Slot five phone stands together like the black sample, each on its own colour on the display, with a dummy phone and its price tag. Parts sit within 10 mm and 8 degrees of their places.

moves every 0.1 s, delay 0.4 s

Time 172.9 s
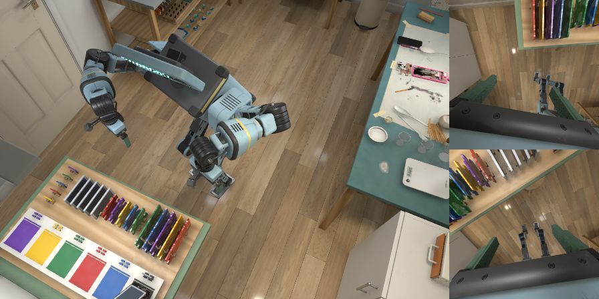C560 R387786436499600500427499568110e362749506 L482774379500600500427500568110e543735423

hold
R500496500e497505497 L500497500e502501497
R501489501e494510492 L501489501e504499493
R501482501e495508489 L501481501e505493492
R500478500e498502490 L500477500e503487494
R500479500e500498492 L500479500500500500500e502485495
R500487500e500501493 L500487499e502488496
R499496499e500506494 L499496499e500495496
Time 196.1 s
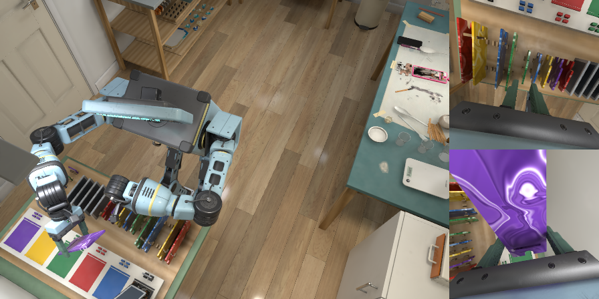C560 R372779321517583447459457420080e329760415 L404808365500600500410500544024e482764349

R501494508509508490500 L472524515
R501494505506506493500 L484520508
R501497503503503496500 L495515503
L500507500
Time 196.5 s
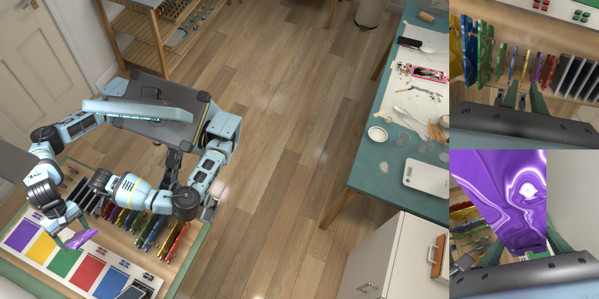C560 R373776326526586457440479423080e330758414 L387815375501600500410501544024e464766354

L501502500500501500500
R500500500500500500500
L500500500
hold
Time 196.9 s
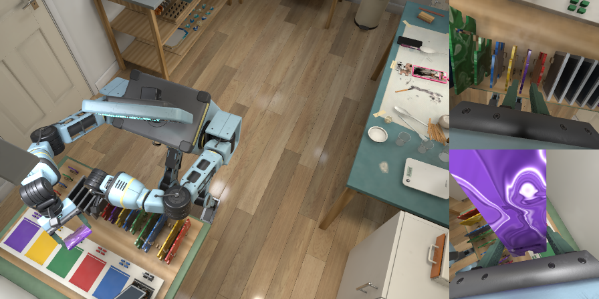C560 R373774328531587461433491426080e331758414 L381823378500600499410500544024e456770357

hold
R501500501502503497500 L500510500
R501500501505505495500 L500521500
R501500500507506492500 L501528500499500500500
R501500500508508490500 L501527500
R501501501509509490500 L500520500
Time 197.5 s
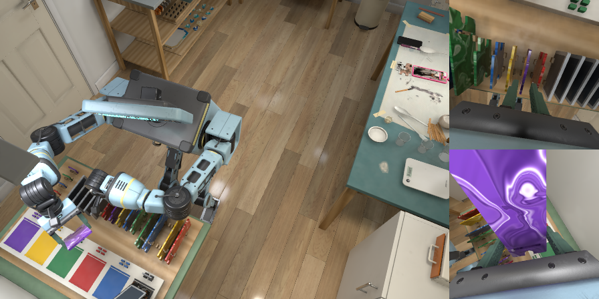C560 R373774328531587462433491426080e331758414 L381823378500600499411500545024e456770357

R501500502509509490500 L500512501500500500476
R502499502509509489500
R502500501509509490500 L500499500
R502500500508508491500 L500487500e500488501
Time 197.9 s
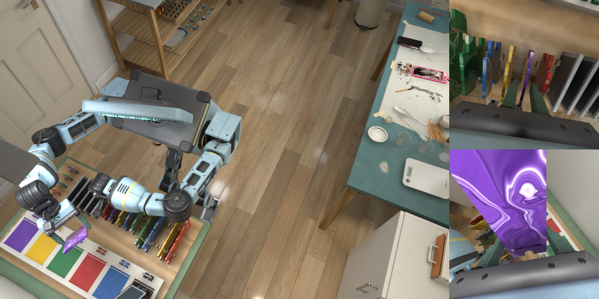C560 R373774328537587467426506433080e332759413 L382834378500600499411501545024e456776356

R502500500507507492500 L500473500e501483501
R500500501505505495500 L500459500e502478502
R500500501502502497500 L501452499499500500500
L501456494496504501500
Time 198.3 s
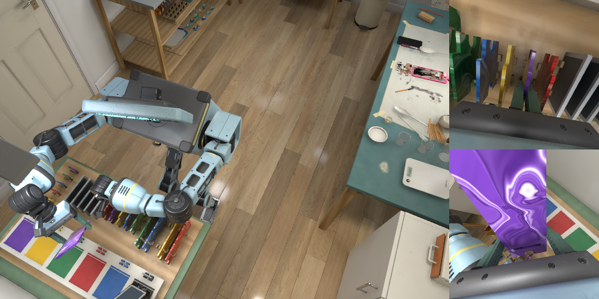C560 R374774329546584473420527446080e334761411 L382837378500600499411501545005e455778356

L501467490492509502500
R500499500500500500500 L502481486490511504500
L502492484488512504500
L502497483488513504500
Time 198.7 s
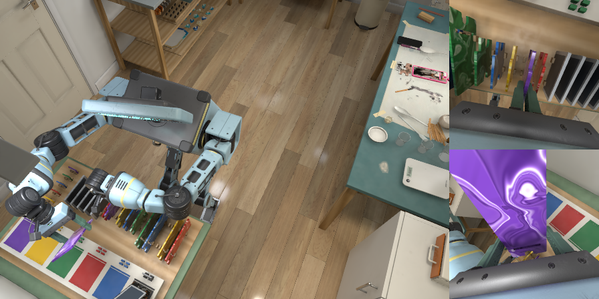C560 R374774329552582476419537454080e334762411 L382820378500600498411501545005e456769357

R500500500 L502497484488513504500
L502497484487513504500
L502497484487513504500e514491497
L502496484488513504500
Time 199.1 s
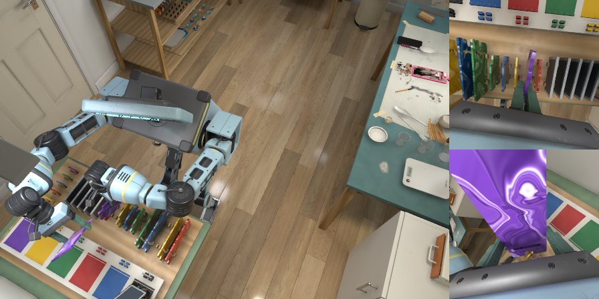C560 R374774329552582476419538454080e334762411 L382811372494599484419504558005e459762357

L502496484488513504500
L502496485488513504500
L501496485488513504500
L501496485488513505500
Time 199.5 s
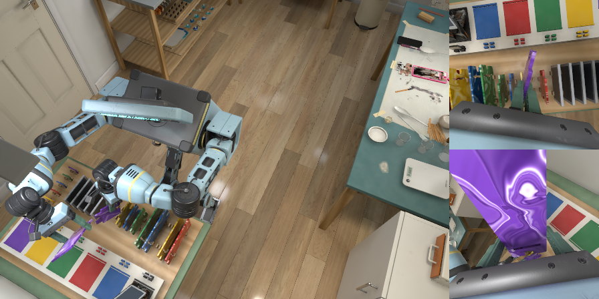C560 R374774329552582476419538454080e334762411 L383810365483593468431512572005e465759355

L501496485487513505500
L502496485487513504500
L502496485488512504500
L501496486488513504500
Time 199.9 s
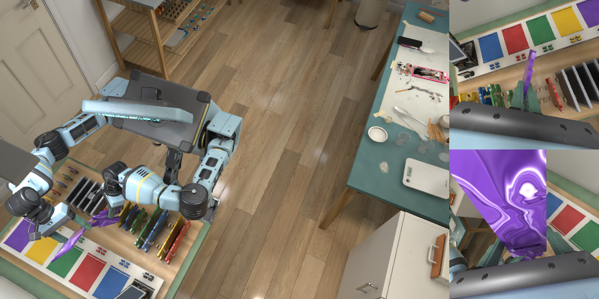C560 R374774329552582476419538454080e334762411 L384808358470585456446523581005e472758353

L501495486488513504500e520501497
L501495486488513504500e522501497
L501495486488513505500
L502496487488513505500
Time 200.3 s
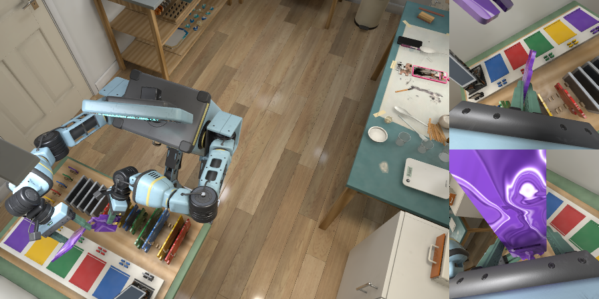C560 R374774329552582476419538454080e334762411 L384806351455573449461536585005e481759350

L502496487488513504500
L502495487487513504500
L501495487487512504500
L502496488489511504500
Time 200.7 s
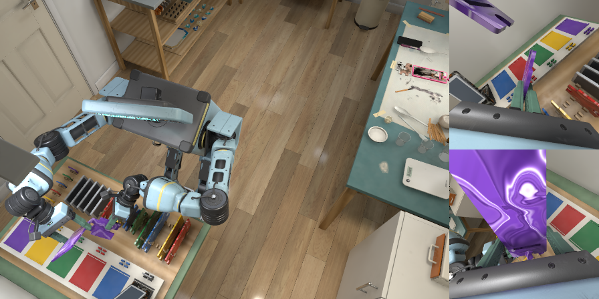C560 R374774329552582476419538454080e334762411 L385804345440560447475549584005e490761349

L502496490490510503500
L501497493493508502500
L500498496496504502500
hold
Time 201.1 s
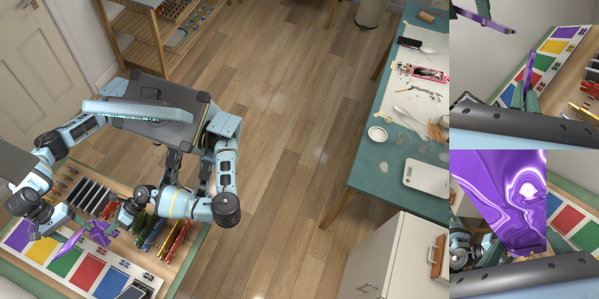C560 R374774329552582476419538454080e334762411 L385802340427546450488564576005e500765348

hold
hold
L500500500500501500500
hold
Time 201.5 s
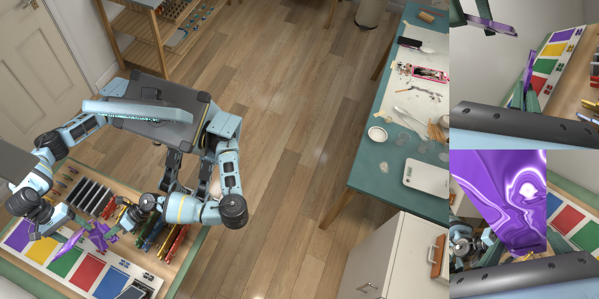C560 R374774329552582476419538454080e334762411 L386801336420538454494571570005e505768348

hold
hold
L500491494500500499500e501487503
L500483487499501498500
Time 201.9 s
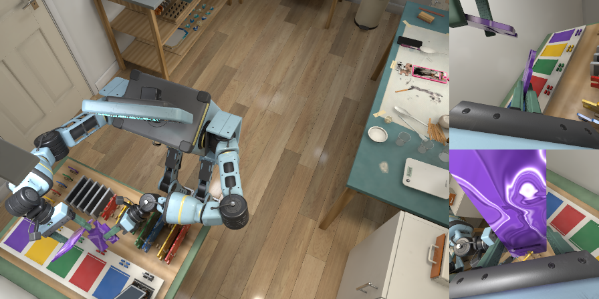C560 R374774329552582476419538454080e334762411 L386801336419538455494571570005e505769348

L501478482498502498500
L501478481497502498500
L501478482497502498500
L500482486
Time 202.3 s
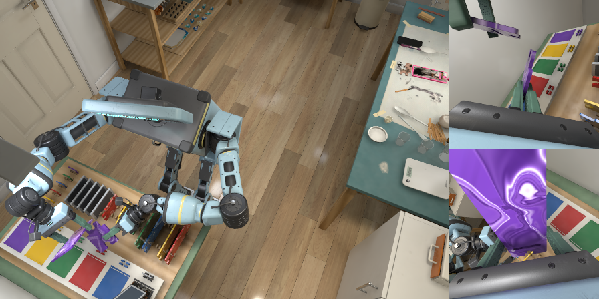C560 R374774329552582476419538454080e334762411 L386798334419538455495572570005e506767348

L500488491499501499500
L501494495
hold
hold
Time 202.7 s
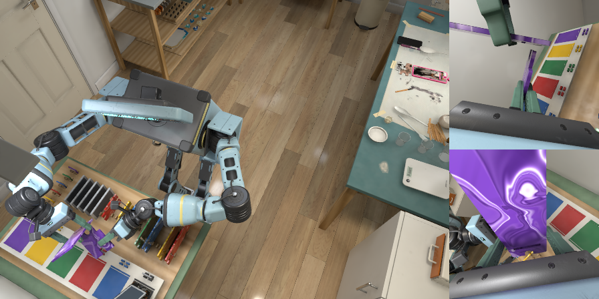C560 R374774329552582476419538454080e334762411 L386789327419539456500574567005e507758350

hold
hold
hold
hold
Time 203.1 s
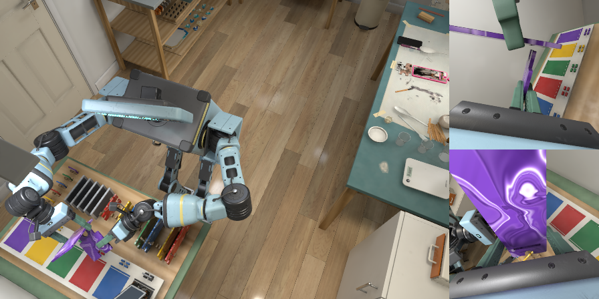C560 R374774329552582476419538454080e334762411 L386787325419540456501575566005e507755351

hold
L499498500
L498496500
L498495500
L497496501
L497497503e497495502
L497497504
L497496504
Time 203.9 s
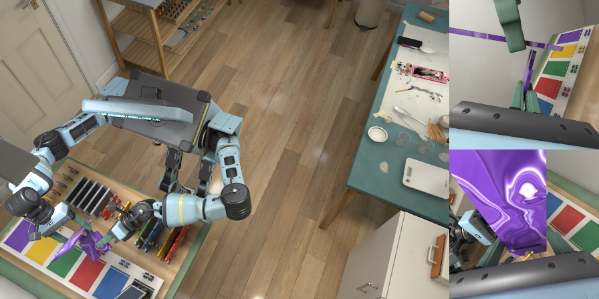C560 R374774329552582476419538454080e334762411 L386786325419540456501575567005e507755351

L496495505
L495496505
R500500500500500500500 L500500500500500500500
L501500500500501500500
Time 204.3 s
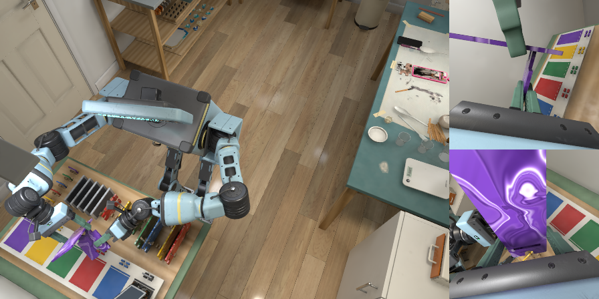C560 R374774329552582476420538454080e334762411 L385785325420540456500575567005e506753352

hold
hold
hold
hold
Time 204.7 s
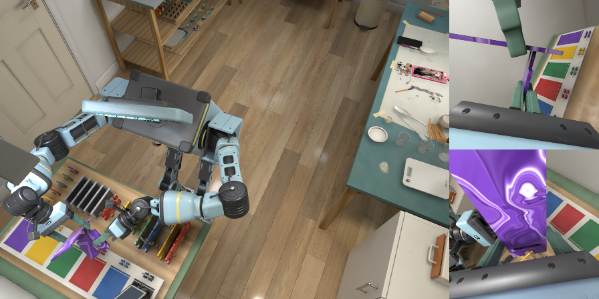C560 R374773329552582477420538454080e334762411 L385784326420540456501575567005e505752352

L501501499500500501500
L504503497
L506507495499500501500
L505514503500500501500
L502521514501500501500
L499527523502499501500
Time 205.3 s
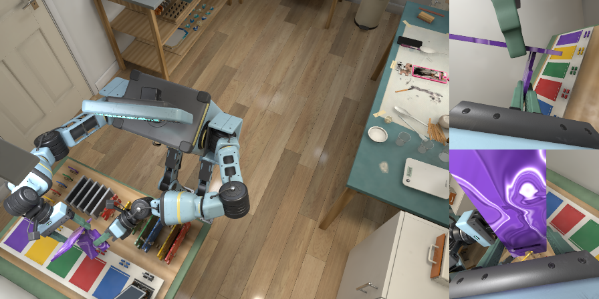C560 R374774329552582476420538454080e334762411 L385784326419540456501575567005e506753352

L498530527503498502500
L498522522503499502500
L499513513
hold
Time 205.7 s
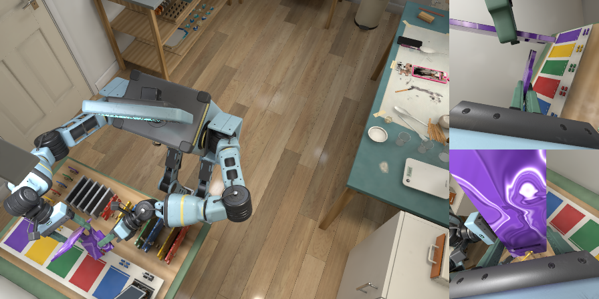C560 R374774329552582476420538454080e334762411 L386790327419539456500574567005e508758350

hold
L500500500
hold
hold
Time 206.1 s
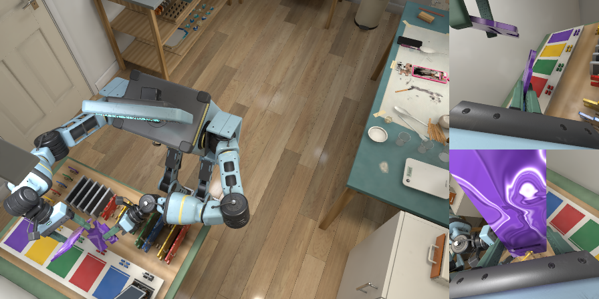C560 R374774329552582476420538454080e334762411 L386800336419539457497572569005e506767348

L500492494e501491502
L500483487499500499500e502483504
L500478483e501478506
L500478483499500499500e500480506
L500477484498500499500e500483505
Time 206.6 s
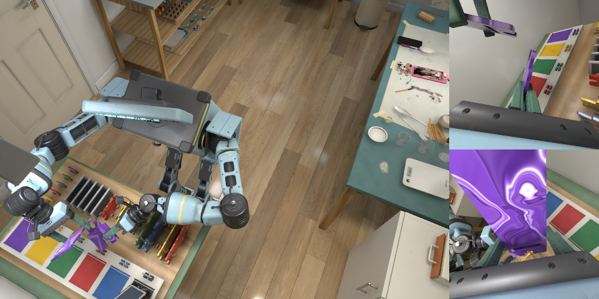C560 R374774329552582476420538454080e334762411 L386800336419539457497572570005e506767348

L500482486498500499500
L500488490
L499495495
L500498499
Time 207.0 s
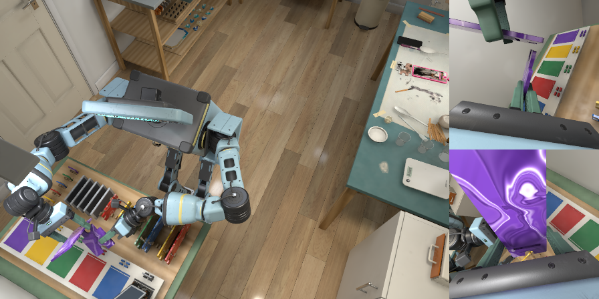C560 R374773329552582476420538454080e334762411 L386790329419539456498573568005e507759350

L500499500
hold
hold
hold
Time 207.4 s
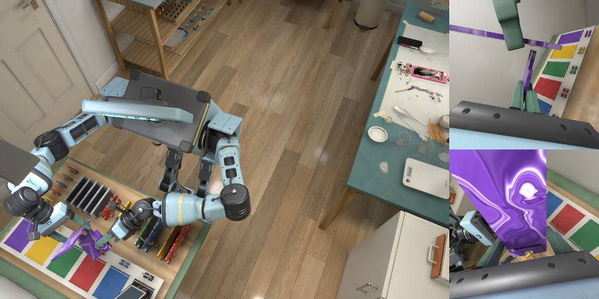C560 R374774329552582476420538454080e334762411 L385786325420540455499574567005e506755351

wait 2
L500499500
L499497500
L498495500
L497496502
L497497503
L497497503
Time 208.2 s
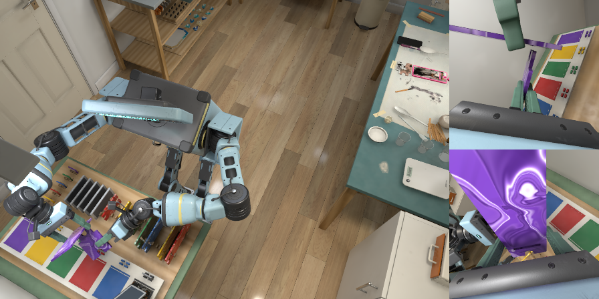C560 R374774329552582476420538454080e334762411 L385786325420539455499574567005e506755351

L497496503
L496496504500501500500
L496496505
L496496505
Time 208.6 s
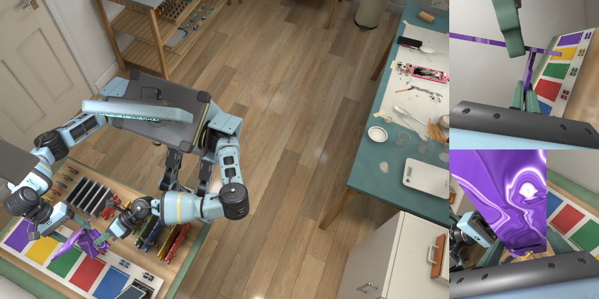C560 R374774329552582476420538454080e334762411 L384784326420539455499574567005e505754352

L495495505
L495495505
L495495506
L495495506
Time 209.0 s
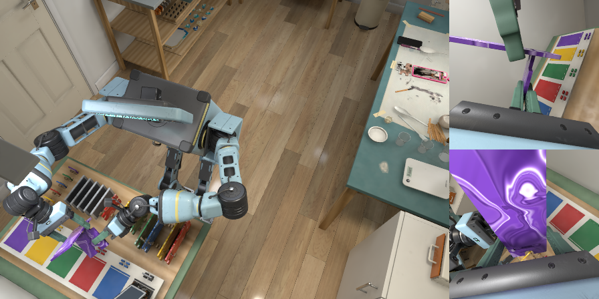C560 R373773330552582477420538454080e334761411 L383783327420540455499574567005e504753352

L495495506
L495495506
L495495506
L495495505
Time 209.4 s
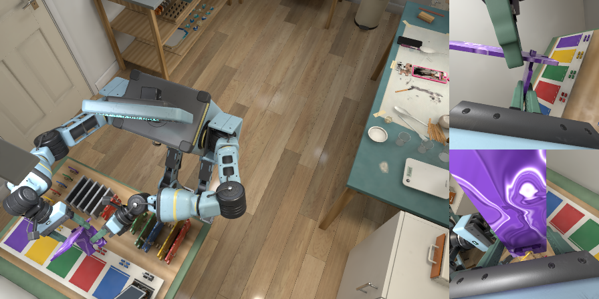C560 R373773330552582477420538454080e334761411 L382782328420540455499574567005e503752352

L496496505
hold
hold
L498498503500501500540
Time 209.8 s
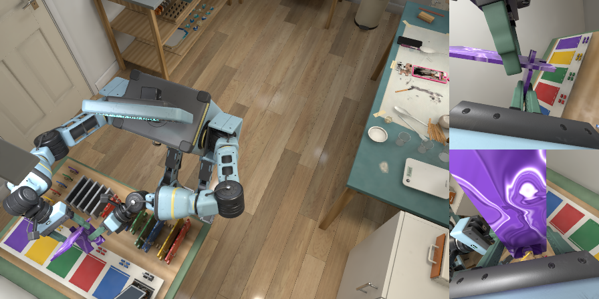C560 R373773330552582477420538454080e334761411 L380781330420540455499574567005e501751352

hold
hold
hold
hold
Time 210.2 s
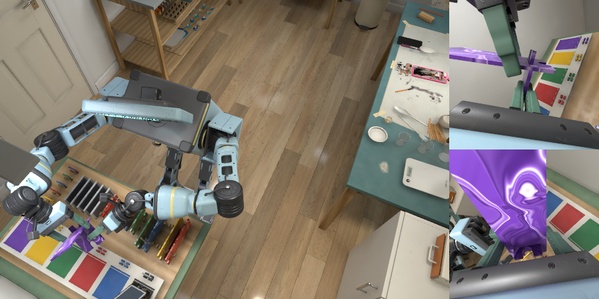C560 R373773330552582477420538454080e334761411 L380780330420540455499574567005e501751352

hold
R498500501 L502499501
R488504506498503501500 L512494506e512494504
R477509511497507502500 L523490512500500500479e522491507
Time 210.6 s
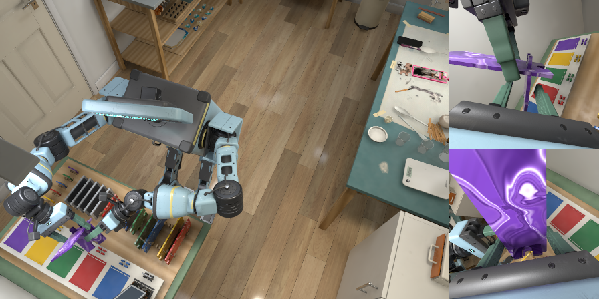C560 R374774329552582476420538454080e334762411 L379780331420540456500574567045e500750353

R464513517496510504500 L531492517503496499500e527490509
R457516521495512505500 L534497517507492498500
R453518522494513505500 L530506513510489497500
R453518522494512504500 L523513509512487496500
R454518522495512504500e470511542 L520517506513485496500
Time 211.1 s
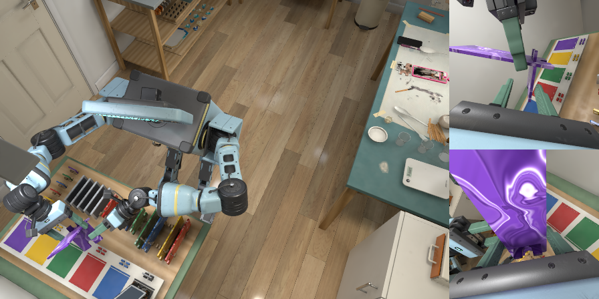C560 R369776331549582472417535458080e327764415 L385778333420540456500574567041e506748354

R453518522495513505500e474509543 L520517506513485496500e500505497
R453518523495513505500e478511542 L521517507513486496500
R454518522495513505500e481512544 L522517507513486496500
R454517522495512505500e485511542 L521516508513486496500
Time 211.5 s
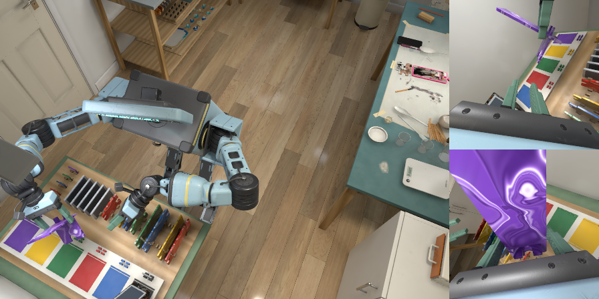C560 R349783341537582456408526471080e310771432 L398780339429549450491564576024e513746357

R453517523494512505500e488509542 L520515509513486496500
R453518523494513505500 L520516508512486496500
R453519523495513505500 L521517508512486495500
R453519521495513505500 L521517509513487495500
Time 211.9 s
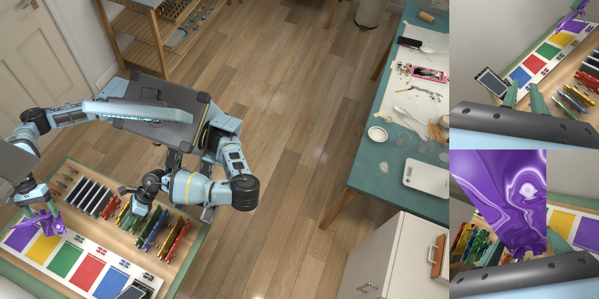C560 R329792351521580444402517489080e300775451 L407787342444563447476549584024e514747357

R452520517494515505500 L521515509513487496500
R455525505495516506500 L521515509513486496500
R460529492496516506500 L521515509513486496500
R469530479497515505500 L521516508513486496500
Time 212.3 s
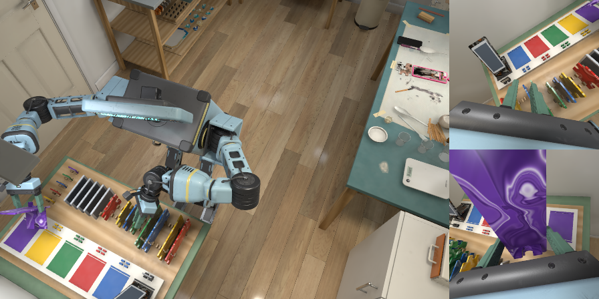C560 R308800361503576435401510507080e296780470 L416794345459576450460535585024e514745357

R478528473497513504500e501507475 L521516509512486496500
R487519479498510503500 L520515509512486496500
R494509488499506502500 L520515510513486496500e506504500
R498503495 L520514511513486496500e508504500
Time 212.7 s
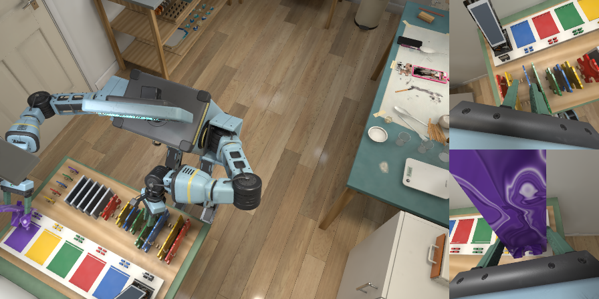C560 R288810364481570431404503529080e295784477 L425801350474587459445521580024e516747357

R500501498 L520515511512486496500e508507499
L520515510512486496500e509508499
L520515510513486496500e511508500
L518520509512488497500e510511499
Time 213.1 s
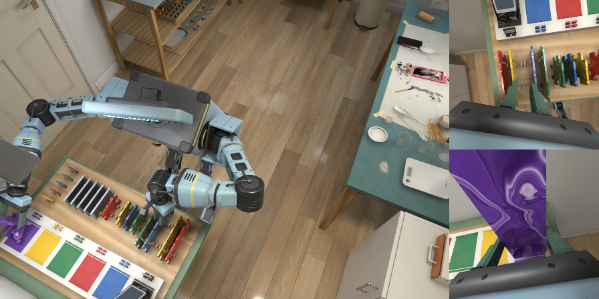C560 R281819355468567433410500543080e296786469 L435808353487595472429511570024e518749357

L515525508510490497500
L509523505506493498500
L504519502
L501510500
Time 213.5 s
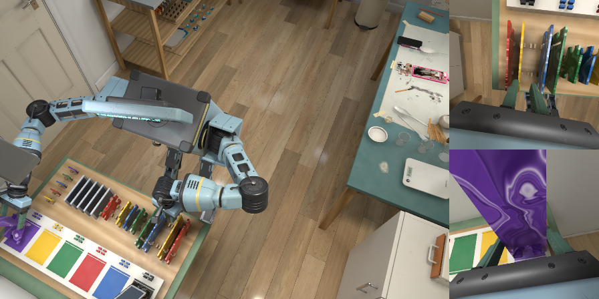C560 R281820355468567433410500543080e296786468 L443814358497599489416503554024e522752356

hold
hold
hold
hold
